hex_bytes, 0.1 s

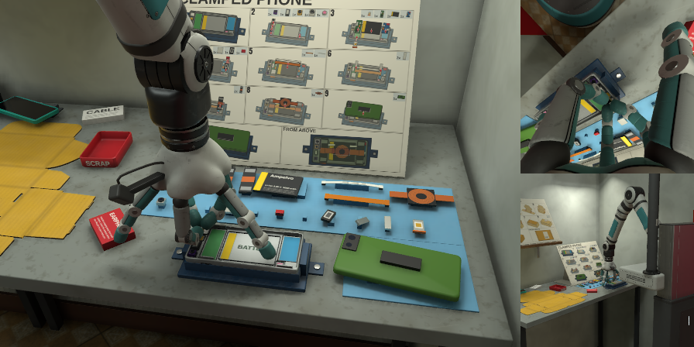R -103 447 510, 0 100 0, 19 0 98, 7, tips 0 -11 133, 104 -33 136, 7 10 133, -7 10 133, -104 -34 136. Base. Camera 485, -2 57 82, 100 4 0

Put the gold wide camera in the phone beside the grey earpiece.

8057FD818800800800FFF800800800800800800800800800800800800800800800800800800
